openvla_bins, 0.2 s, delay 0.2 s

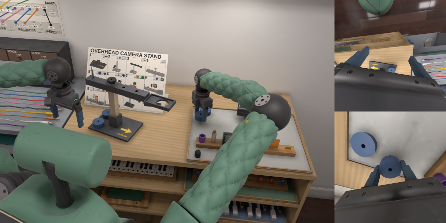R 162 20 1528, -2 81 59, 46 53 -72, 55. L -373 29 1182, -2 81 59, -89 -28 36, 110. Base. Camera 966, 2 -81 -59

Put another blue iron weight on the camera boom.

105 105 112 128 114 117 104 128 128 128 128 128 128 255 128 128 128
